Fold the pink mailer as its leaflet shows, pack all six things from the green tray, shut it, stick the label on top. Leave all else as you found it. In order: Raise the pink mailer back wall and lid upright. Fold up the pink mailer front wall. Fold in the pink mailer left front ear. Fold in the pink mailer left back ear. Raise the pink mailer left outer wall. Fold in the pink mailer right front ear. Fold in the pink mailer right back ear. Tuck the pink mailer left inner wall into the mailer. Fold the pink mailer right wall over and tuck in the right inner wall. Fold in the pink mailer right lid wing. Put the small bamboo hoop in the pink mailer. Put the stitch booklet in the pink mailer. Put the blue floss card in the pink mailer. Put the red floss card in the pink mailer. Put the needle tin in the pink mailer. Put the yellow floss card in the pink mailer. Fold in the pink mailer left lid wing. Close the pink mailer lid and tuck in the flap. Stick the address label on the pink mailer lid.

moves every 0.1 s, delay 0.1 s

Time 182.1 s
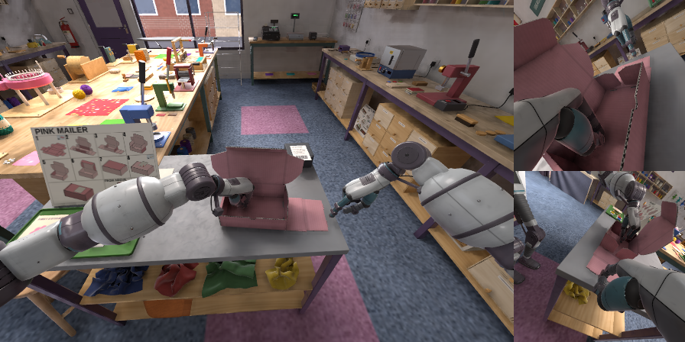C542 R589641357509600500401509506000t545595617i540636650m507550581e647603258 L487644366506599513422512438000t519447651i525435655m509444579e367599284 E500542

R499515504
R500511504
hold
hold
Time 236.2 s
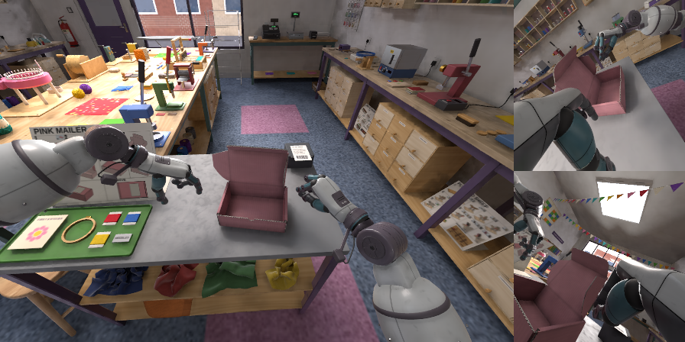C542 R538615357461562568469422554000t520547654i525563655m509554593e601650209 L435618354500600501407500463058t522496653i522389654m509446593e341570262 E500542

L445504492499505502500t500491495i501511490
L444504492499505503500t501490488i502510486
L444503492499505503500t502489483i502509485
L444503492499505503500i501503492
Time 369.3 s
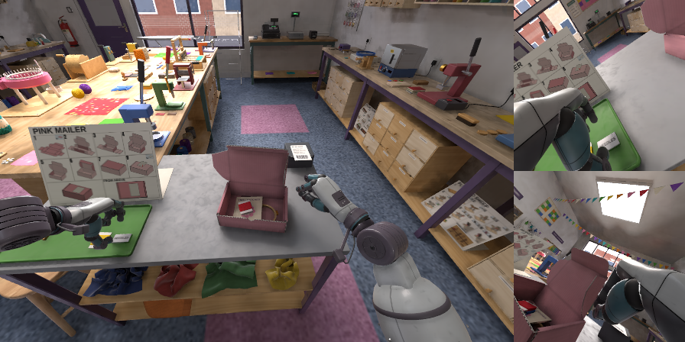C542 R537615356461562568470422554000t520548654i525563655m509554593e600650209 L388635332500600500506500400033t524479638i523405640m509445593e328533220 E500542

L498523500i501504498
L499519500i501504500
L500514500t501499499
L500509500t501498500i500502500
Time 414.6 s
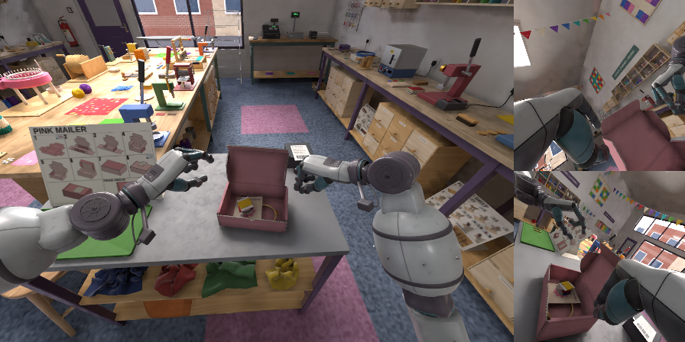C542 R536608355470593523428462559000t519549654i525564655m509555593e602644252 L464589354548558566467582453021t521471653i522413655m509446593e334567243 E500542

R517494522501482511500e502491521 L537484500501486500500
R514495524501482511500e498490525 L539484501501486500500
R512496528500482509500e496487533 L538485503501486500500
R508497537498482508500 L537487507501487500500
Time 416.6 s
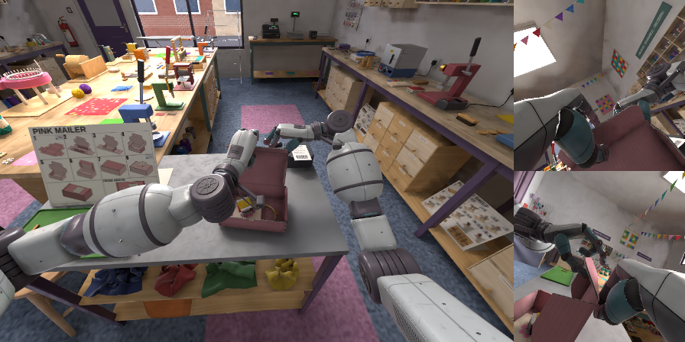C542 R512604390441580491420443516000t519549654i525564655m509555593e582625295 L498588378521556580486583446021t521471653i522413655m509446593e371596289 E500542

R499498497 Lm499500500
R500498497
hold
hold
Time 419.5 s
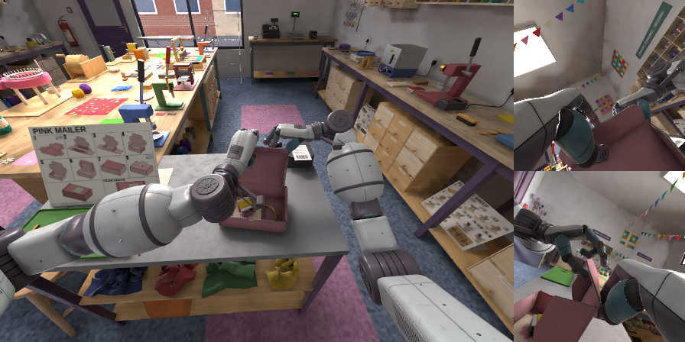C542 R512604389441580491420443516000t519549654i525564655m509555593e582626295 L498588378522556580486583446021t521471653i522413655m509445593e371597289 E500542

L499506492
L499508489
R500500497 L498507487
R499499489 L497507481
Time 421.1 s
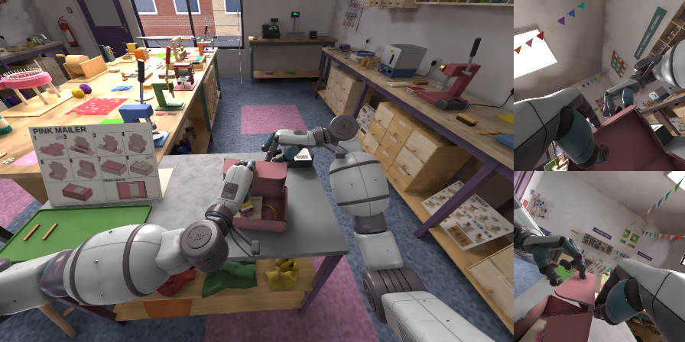C542 R510603377443582494419444516000t519549654i525564655m509555593e583632287 L495601357522556580486583446022t521471653i522411655m508445593e366604277 E500542

Li500505500
hold
hold
hold
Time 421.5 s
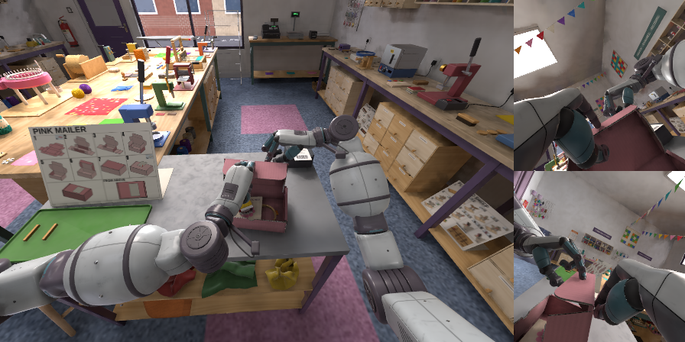C542 R510603377443582493419444516000t519549654i525564655m509555593e584632287 L495601357522556580486583446021t521471653i522413655m508445593e366604277 E500542

Li500504499
hold
hold
Li500503499
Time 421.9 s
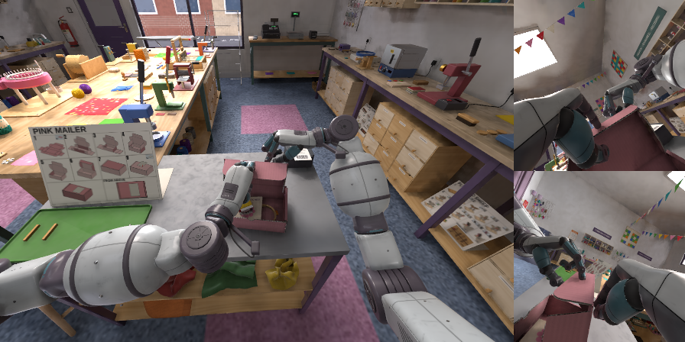C542 R510603377443582493419444516000t519549654i525564655m509555593e584632287 L495601357522556580486583446021t521471653i522414655m508445593e366604277 E500542

hold
Li500502499
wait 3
Li500501500
hold
hold
Li500501500
hold
hold
L500501500i500501500
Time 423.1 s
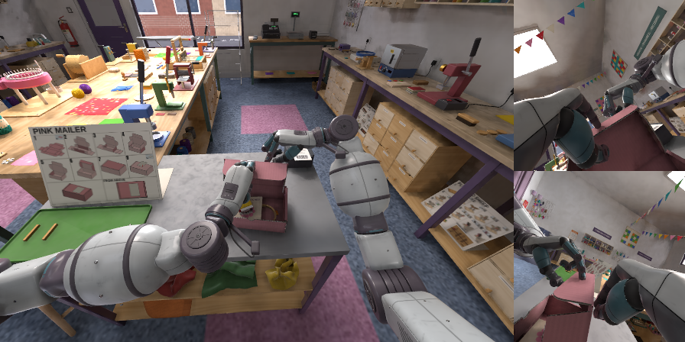C542 R510603377443582493419444516000t519549654i525564655m509555593e584632287 L495601357522556580486583446021t521471653i522413654m508445593e366604277 E500542

hold
hold
Li500502500
hold
hold
Li500502500
Li500503500
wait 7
Li500504499
hold
hold
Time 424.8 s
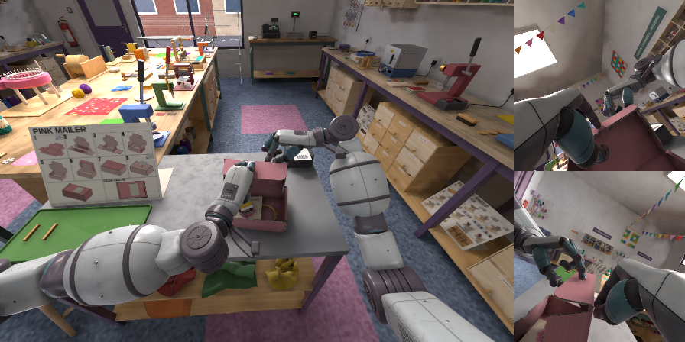C542 R510603377443582493419444516000t519549654i525564655m509555593e584632287 L495601357522556580486583446021t521471653i522413655m508445593e366604277 E500542

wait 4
Li500502500
hold
R499500499 L500502500
R499500495502501498500 L500505495
R498501489503502497500 L499509490
R498501485504503496500 L498512485
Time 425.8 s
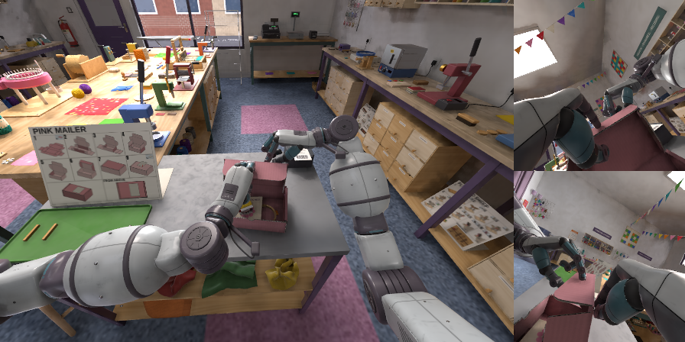C542 R510603376443582494418445516000t519549654i525564655m509555593e584632287 L495601356522556580486583446021t521471653i522413655m508445593e366604276 E500542

R497502483504504495500 L498514483
R497502483505504494500 L498515483499500500500
R497504483505503494500 L498517484498500501500
R498505484504503495500 L498518485497500501500i500504499
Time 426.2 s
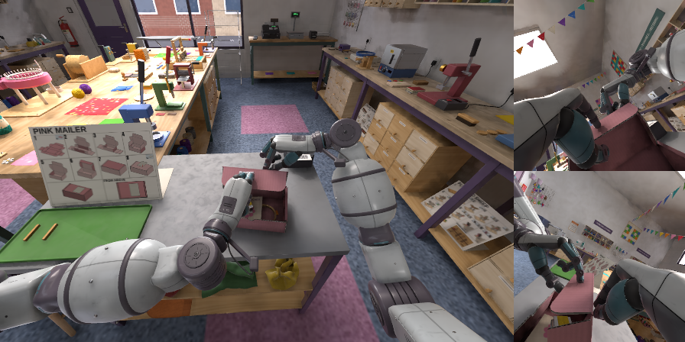C542 R509604370449586503415450517000t519549654i525564655m509555593e587635281 L494606349522556580486583446022t521471653i522412655m508445593e364607271 E500542

R498507484504503495500 L498519486497500501500
R497507486502502495500 L498519488497500501500i500504499
R497507487500500496500 L498518490497500501500
R499505493 L499513494
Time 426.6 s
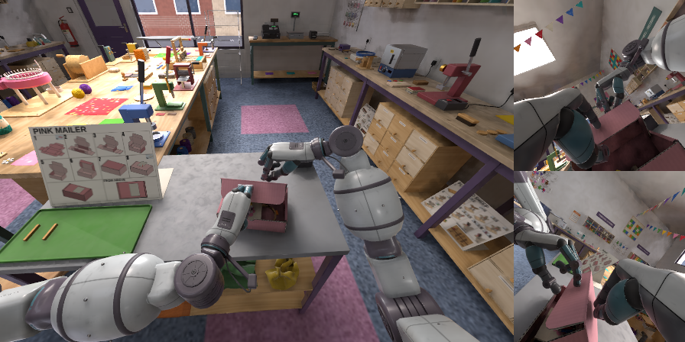C542 R509607364456590509412455518000t519549654i525564655m509555593e590637276 L493613343521558578485581444021t521471653i522414655m508445593e363609267 E500542

R500503498500500499500
hold
Li500501500
R500500500 L500501501
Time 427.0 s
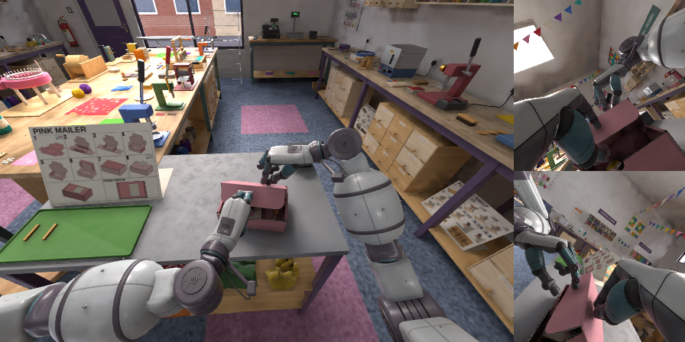C542 R508608362458591509411457518000t519549654i525564655m509555593e591638275 L493616341521560577484580443020t521471653i523415654m508445593e363609265 E500542

Li499500500
Li499499500
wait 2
Li499499500
Li499499501
L500501501i499498501
hold
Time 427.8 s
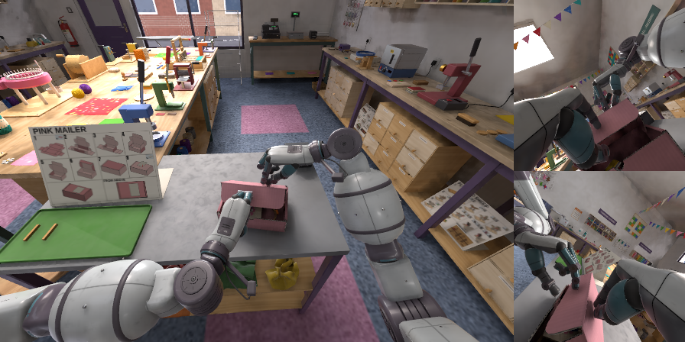C542 R509608362458590509411457518000t518549654i525564655m509555593e591638275 L493616341521560577484580442021t521471653i522414655m508445593e363609265 E500542

hold
hold
hold
hold
Li499498500
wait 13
Li499498499
hold
hold
hold
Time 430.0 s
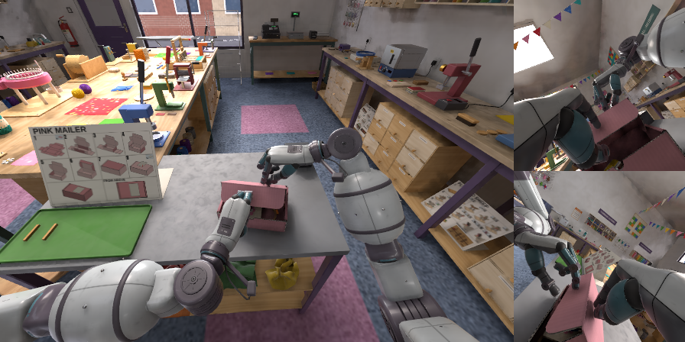C542 R509608362458591509411457518000t518549654i525564655m509555593e591638275 L493616341521560577484580442021t521471653i522413654m508445593e363609265 E500542

Li499498501
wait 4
Li499499500
hold
Li499500500
hold
hold
R502505497499501498500 L499508496498501500500i499500501
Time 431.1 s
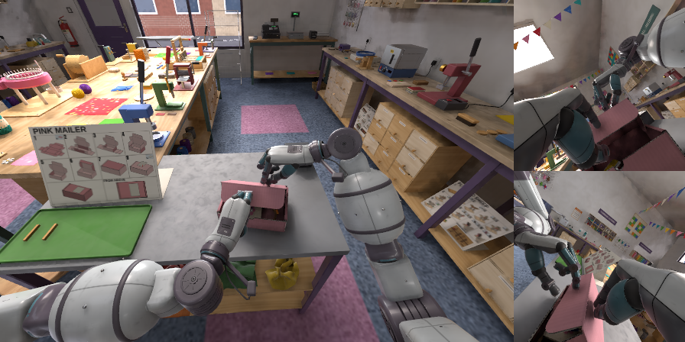C542 R509608362458591509411457518000t518549654i525565655m509555593e591638275 L493616341521560577484580442021t521471653i522412655m508445593e363609265 E500542

R503509494499502497500 L498514493496501501500
R503510493499502497500 L499516494495501501500e497497499
R500507494499501497500 L500514497495501502500i500502500
R499506496 L500512500495500502500
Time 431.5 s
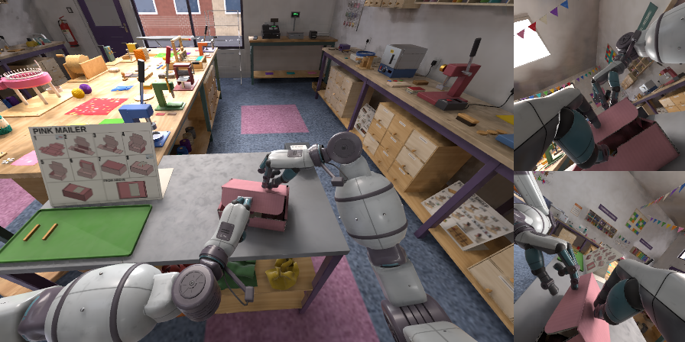C542 R510611360462592509410461521000t518549654i525565655m509555593e593638273 L493621339522563574483577439021t521471653i522412656m508445593e362609264 E500542

R499506497500500498500 L500511502496500501500
R500506497500499498500 L500510501496500501500i500501499
R500504496499499498500 L500508499496500501500i500501499
R500503498499500499500e497502499 L500505499
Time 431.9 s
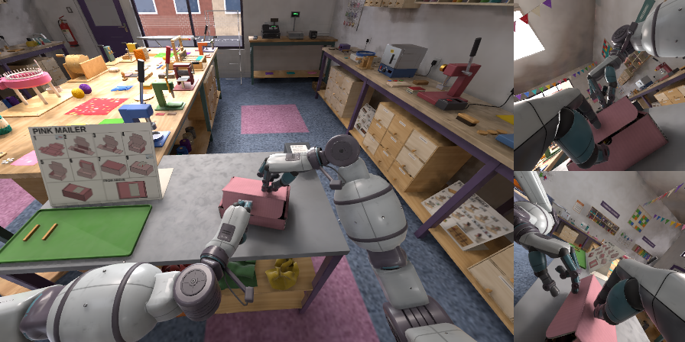C542 R509613358465593508409464520000t519549654i525565655m509555593e593638272 L493626339520568570481573435021t521471653i522413655m508445593e362609264 E500542

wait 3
R500500500 Li499499500
hold
hold
Li499498500
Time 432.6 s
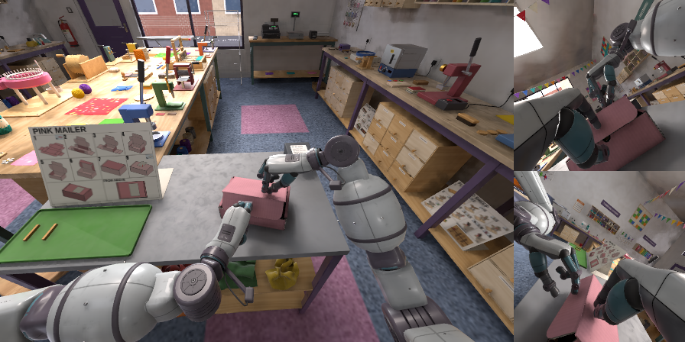C542 R509613358465593508409465521000t519549654i525565655m509555593e593639271 L493626338520569570481572434021t521471653i522414654m508445593e362609264 E500542

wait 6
Li499498501
hold
hold
hold
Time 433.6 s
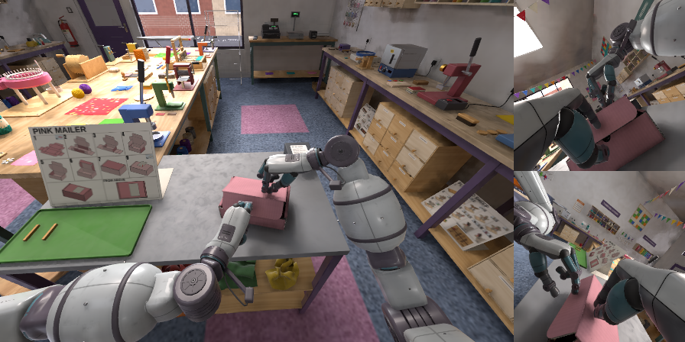C542 R509613358465593508409465521000t519549654i525565655m509555593e593639271 L493626338520569570481572434021t521471653i522413655m508445593e362609264 E500542

hold
hold
hold
hold
Li500499499
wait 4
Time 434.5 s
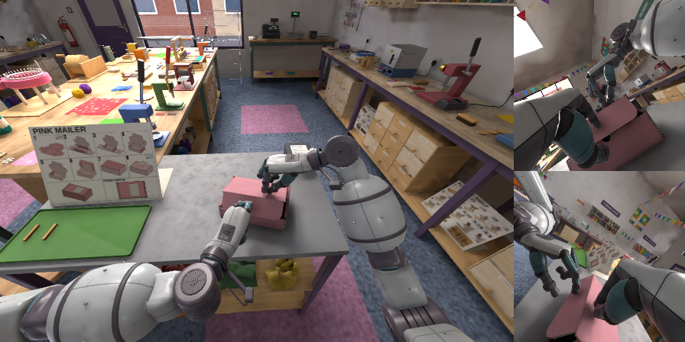C542 R509613358465593508409465521000t519549654i525565655m509555593e593639271 L492626338520569570481572434021t521471653i522413654m508445593e362609264 E500542

hold
hold
Li499499501
hold
hold
hold
Li499500500
hold
Li500501500
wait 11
Li500500499
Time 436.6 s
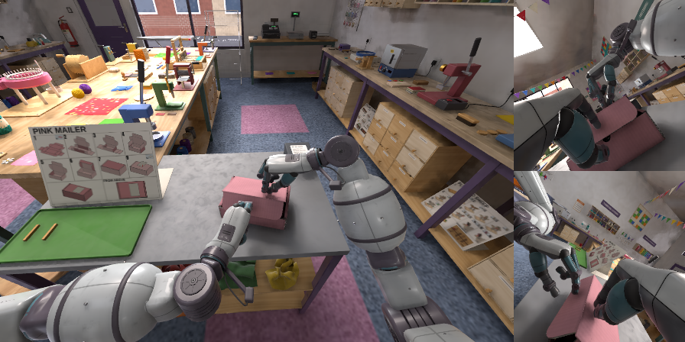C542 R509613358465593508409465521000t519549654i525565655m509555593e593639271 L493626338520569570481572434021t521471653i522413655m508445593e362609264 E500542

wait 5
Li499500501
hold
hold
hold
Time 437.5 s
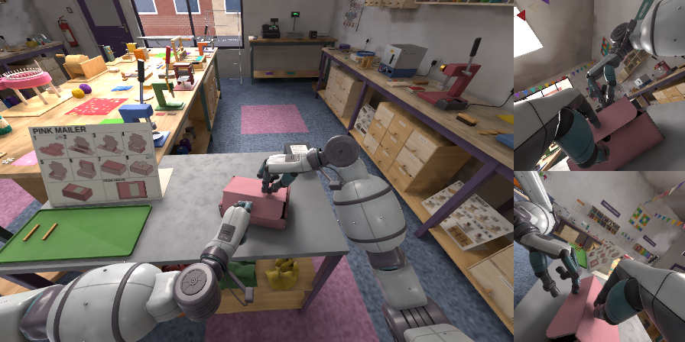C542 R509613358465593508409464521000t519549654i525565655m509555593e593639271 L493626338520569570481572434021t521471653i522413655m508445593e362609264 E500542

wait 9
Li500500499
hold
hold
hold
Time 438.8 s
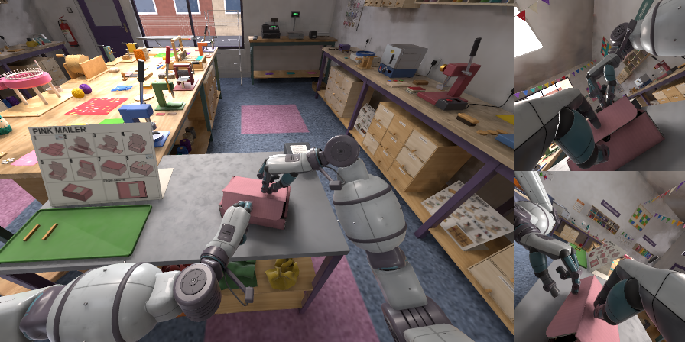C542 R509613357465593508409465521000t519549654i525565655m509555593e593639271 L492626338520569570481572434021t521471653i522413654m508445593e362609264 E500542

hold
hold
Li499500501
hold
hold
hold
hold
Li500499500
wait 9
Li499499499
hold
hold
hold
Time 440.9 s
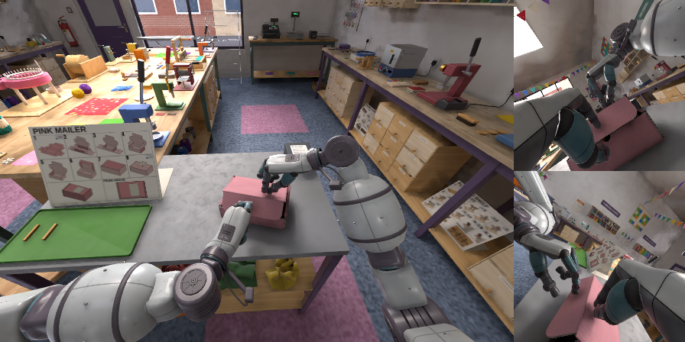C542 R509613358465593508409465521000t519549654i525565655m509555593e593639271 L493626338520569570481572434021t521471653i522413654m508445593e362609264 E500542

R501499516
R501498531499500500500
R501502540496499502500 Li499501501
R500509540493499503500
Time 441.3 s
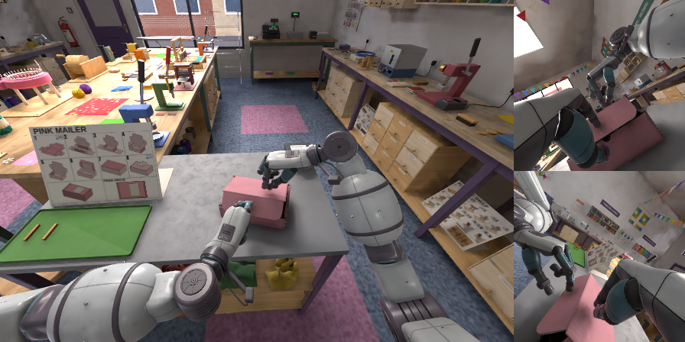C542 R510613364465594507409465521000t519549654i525565655m509555593e592637276 L492626338520569570481573434022t521471653i522412654m508445593e362609265 E500542

R500514539491499504500
R500514538491499504500
R500515537491499504500
R500517535492499504500
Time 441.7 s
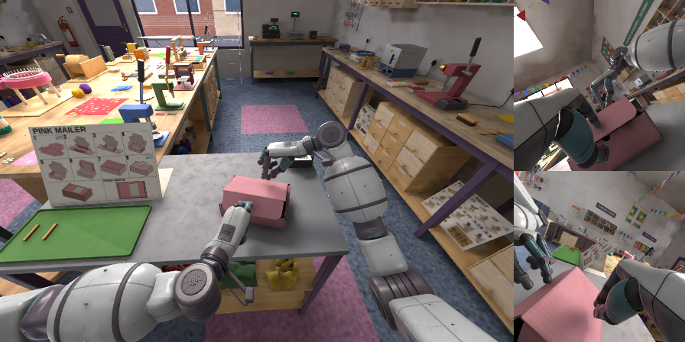C542 R509618379460592495410462523000t519549654i525565655m509555593e587631286 L493626338520569570481572434021t521471653i522412655m508445593e362609264 E500542

R500522526494500503500
R499527515 Li500501499
R499529505e492506495
R499527500e494508492
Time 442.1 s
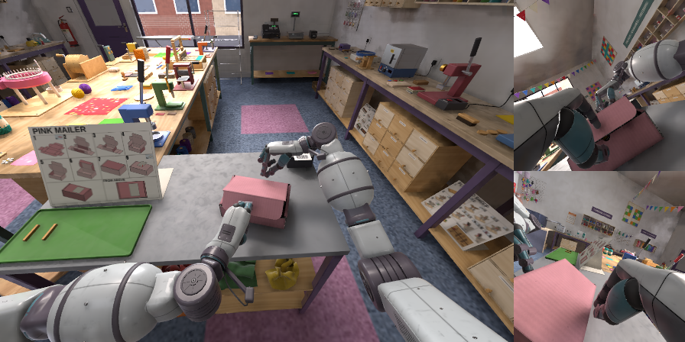C542 R509626389456589486412461526000t519549654i525565655m509555593e582628293 L493626338520569570481572434021t521471653i522413655m508445593e362609264 E500542

R498519496
R498512494500500500500
hold
hold
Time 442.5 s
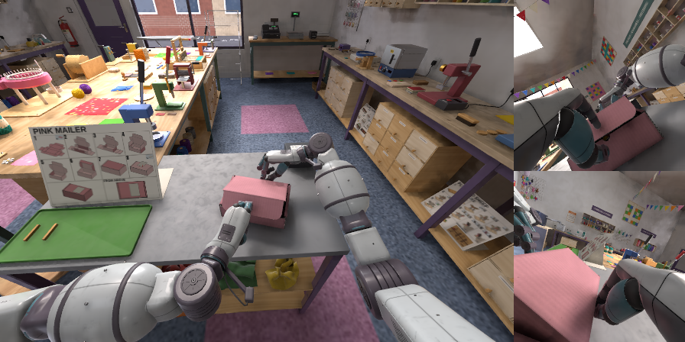C542 R508635389456589486412461526000t519549654i525565655m509555593e580631290 L493626338520569569481572434021t521471653i522414654m508445593e362609264 E500542

Li499500501
hold
hold
Li499499500
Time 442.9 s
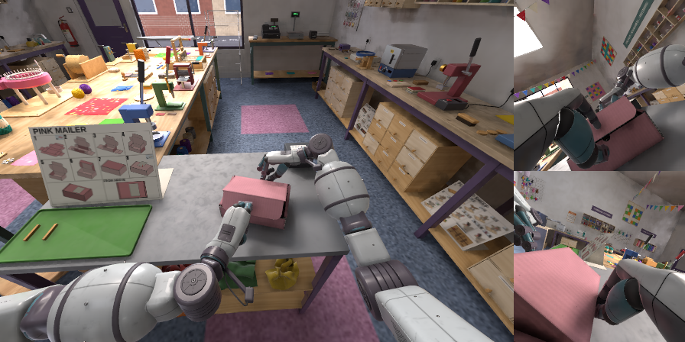C542 R508635389456589486412461526000t519549654i525565655m509555593e580631289 L493626338520569570481572434021t521471653i522414655m508445593e362609264 E500542

hold
hold
hold
hold
Li499499500
Li499498500
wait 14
Li499499499
hold
hold
hold
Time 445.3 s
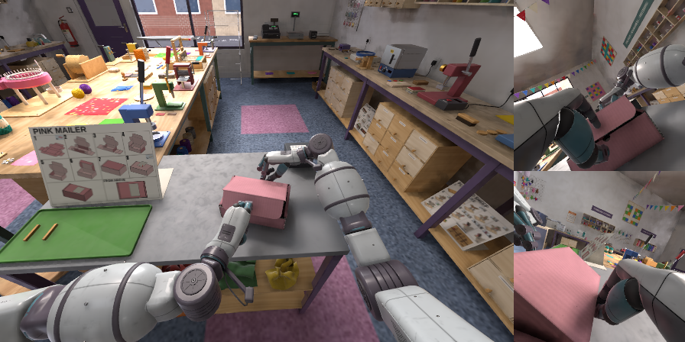C542 R508635388456589486412461526000t519549654i525565655m509555593e580631289 L492626338520569570481572434021t521471653i522412654m508445593e362609264 E500542

hold
hold
Li499500501
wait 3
L500497505499502500500
L499493509499504500500
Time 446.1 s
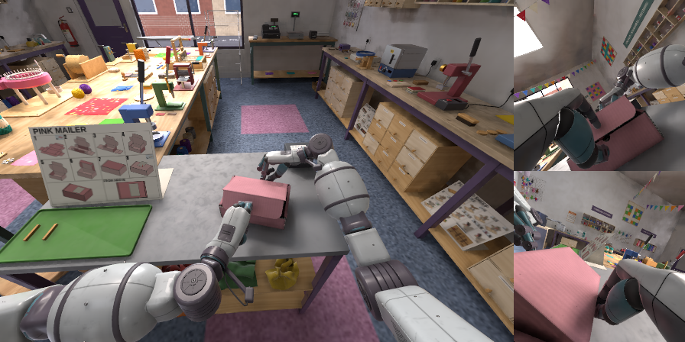C542 R508635388456589486412461526000t519549654i525565655m509555593e580631289 L493626338520569570481572434021t521471653i522413655m508445593e362609264 E500542

L500492510
L501495508
L502499507
L502502506
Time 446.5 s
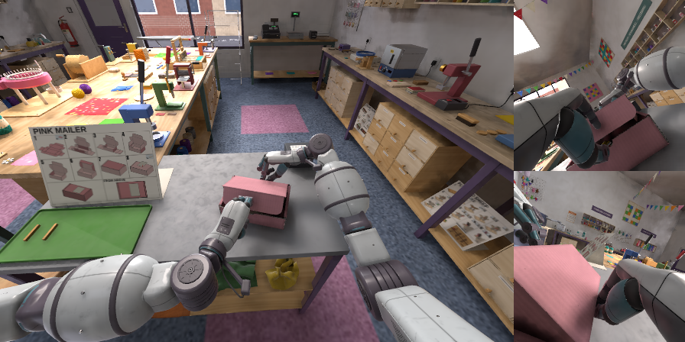C542 R508635388456589486412461526000t519549654i525565655m509555593e580631289 L493624341523569568479572434021t521471653i522413655m508445593e360605266 E500542

L502504506499500501500
L501504506
hold
L501502502499500500500
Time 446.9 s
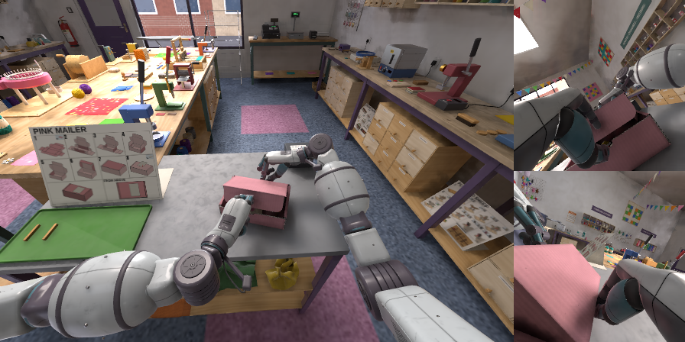C542 R508635389456589486412461526000t519549654i525565655m509555593e580631289 L493625344522570568478571433021t521471653i522414655m508445593e361605267 E500542

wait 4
Li499498500
hold
Li499497500
hold
hold
hold
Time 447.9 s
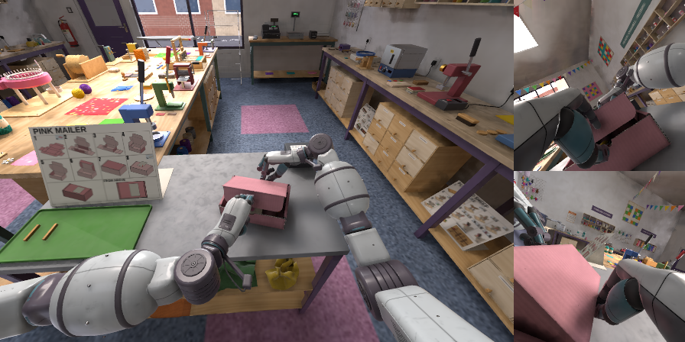C542 R508635389456589486412461526000t519549654i525565655m509555593e580631289 L493625344522570567478571433021t521471653i522413654m508445593e361606268 E500542

L500500501
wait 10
Li499497500
Li499497501
hold
hold
hold
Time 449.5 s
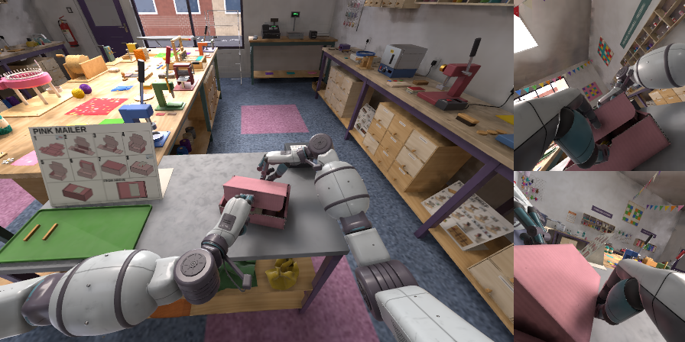C542 R508635389456589486412461526000t519549654i525565655m509555593e580631289 L493625344522570567478571433021t521471653i522413655m508445593e361605268 E500542

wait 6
Li499498499
hold
hold
Li499499500
hold
hold
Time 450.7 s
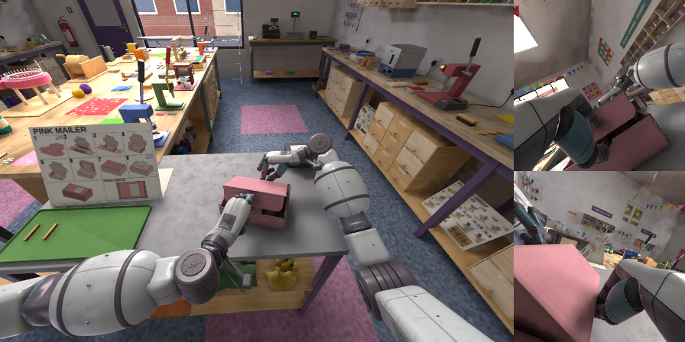C542 R508635389456589486412461526000t519549654i525565655m509555593e580631289 L493625344522570567478571433021t521471653i522413654m508445593e361605268 E500542

Li499499501
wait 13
L500505500
L500509499
L500511498499500501500
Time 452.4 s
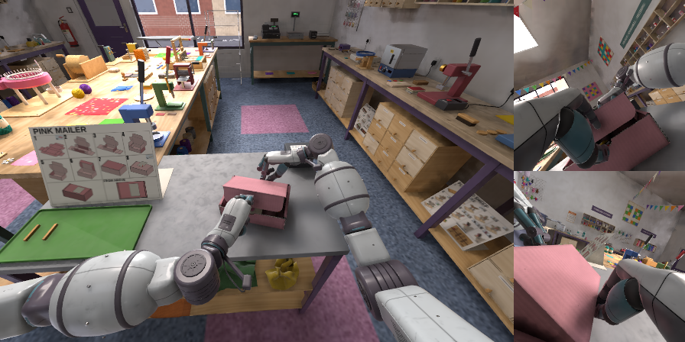C542 R508635389456589486412461526000t519549654i525565655m509555593e580631289 L493626343522571567478571433021t521471653i522413655m508445593e361606267 E500542

L500511499498500501500
L500510499
L500510499
L500509499
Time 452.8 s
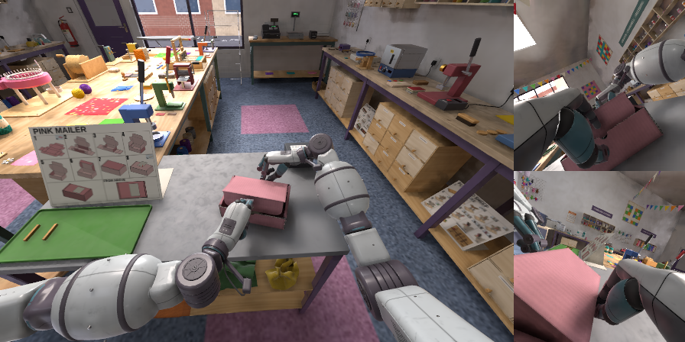C542 R508635388456589486412461526000t519549654i525565655m509555593e580631289 L493630343522572566478570432021t521471653i522413655m508445593e361607266 E500542

L500508499
L500505499
hold
Li499498500
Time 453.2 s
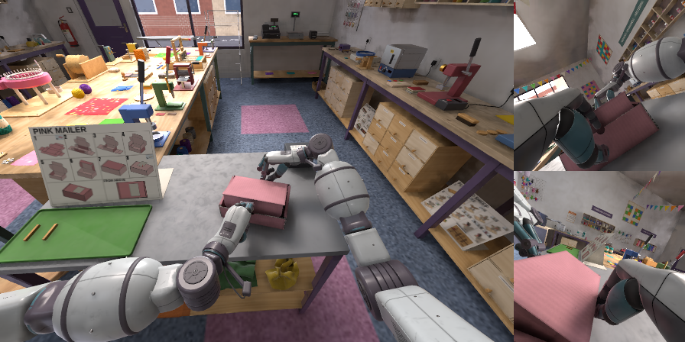C542 R508635388456589486412461526000t519549654i525565655m509555593e580631289 L493632342522572566478570432021t521471653i522413655m508445593e361607265 E500542

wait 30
Li500498501
hold
hold
hold
hold
Li499498500
hold
hold
hold
hold
hold
hold
hold
hold
hold
hold
hold
hold
hold
Li499497499
hold
hold
